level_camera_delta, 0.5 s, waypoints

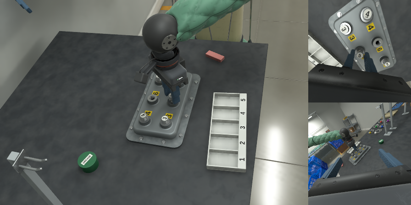R -384 433 846, 62 27 -74, -79 27 -56, 110. L -51 650 608, 0 100 0, -52 0 85, 29. Camera 718, -11 74 67, 99 15 0

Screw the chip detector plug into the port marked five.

R500500500500500500500 L499501500500500500471
